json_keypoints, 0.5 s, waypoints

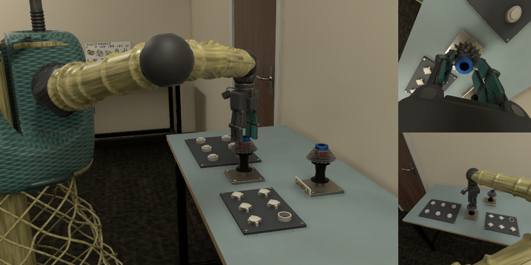R 607 -399 151, 0 1 -100, 99 15 0, 48. Base. Camera -95 -1577 564, 40 87 -28, 91 -42 -3
{"arm": {"points": [607.6, -399.4, 271.4, 573.5, -403.9, 151.5, 641.1, -393.5, 151.3]}, "base": [0.0, 0.0, 0.000]}

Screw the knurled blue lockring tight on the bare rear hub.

{"arm": {"points": [608.1, -399.5, 271.1, 594.3, -430.3, 151.0, 621.5, -367.5, 151.3]}}
